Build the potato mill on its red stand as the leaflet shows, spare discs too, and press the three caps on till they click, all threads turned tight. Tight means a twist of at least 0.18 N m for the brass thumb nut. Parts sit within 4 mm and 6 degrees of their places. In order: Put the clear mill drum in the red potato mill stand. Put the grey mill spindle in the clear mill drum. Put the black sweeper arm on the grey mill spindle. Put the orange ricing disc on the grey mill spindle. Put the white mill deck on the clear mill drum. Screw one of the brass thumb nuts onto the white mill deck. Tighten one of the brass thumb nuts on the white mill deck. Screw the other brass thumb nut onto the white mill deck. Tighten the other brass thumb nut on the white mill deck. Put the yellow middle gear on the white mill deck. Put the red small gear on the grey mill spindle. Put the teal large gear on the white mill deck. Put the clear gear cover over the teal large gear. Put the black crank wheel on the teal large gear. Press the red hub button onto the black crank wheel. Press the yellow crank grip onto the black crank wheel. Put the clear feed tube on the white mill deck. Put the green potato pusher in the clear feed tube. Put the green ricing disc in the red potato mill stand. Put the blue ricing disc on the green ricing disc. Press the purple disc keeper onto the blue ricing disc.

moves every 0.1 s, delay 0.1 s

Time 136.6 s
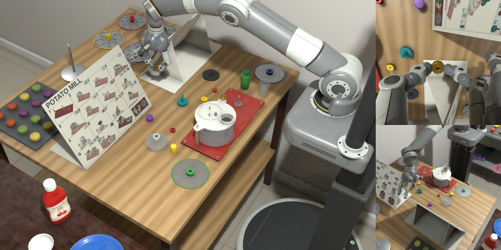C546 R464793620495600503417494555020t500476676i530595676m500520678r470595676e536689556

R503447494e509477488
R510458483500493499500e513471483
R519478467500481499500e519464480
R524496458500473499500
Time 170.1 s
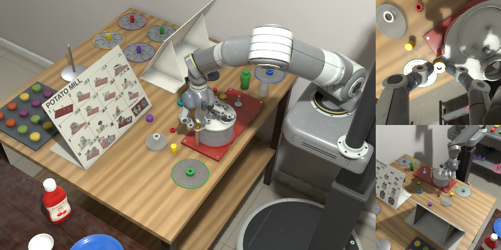C546 R505808546500600500599500513021t500479677i530626655m500523680r470629653e547678481

R502500501500556499500
R502500500500556499500
R502500500500552500500e498529477
R502500499500532500500
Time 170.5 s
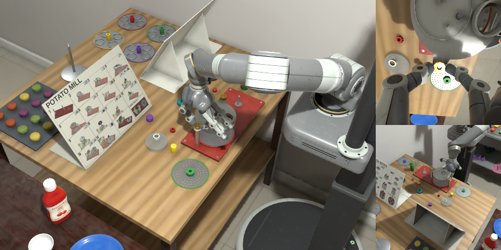C546 R505808547500600500576500434021t500479677i530626655m500523680r470629653e546691470

R502500499500511500500
hold
hold
Rt500500499m500496499
Rt500500499m500498500
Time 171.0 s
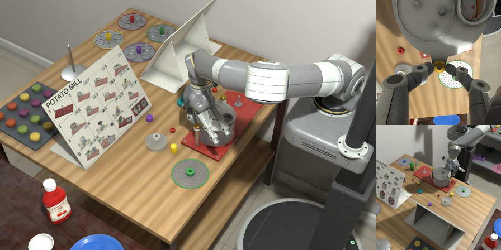C546 R505808547499600500569501427021t500479677i530626655m500523679r470629653e546692469

Rt500499500m500501500
R500500500499496499500t500499500m500503500
R500500500500477499500t500499500m500504500
R501500500500457500500t500497500m500505500
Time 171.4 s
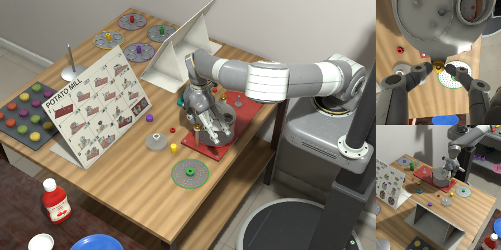C546 R505808547500600500574500433025t500476677i530626655m500525680r470629653e546690471

R501499500500448500500t500491499m500507499r500498502
R500499500500447500500t500491499i500499501m500503499r500497503
R500500500500447500500t500494499m500501499
R500500500500447500500t500498499r500498502
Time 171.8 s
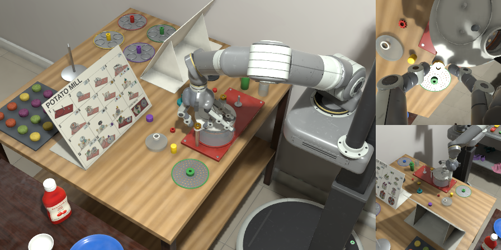C546 R506808546500600500600500506038t500469676i530626656m500530679r470627655e547678481

R500499500500448500500
R500499500500448500500t500501500r500499501e504481524
R500499500500447500500
R500500500500447500500
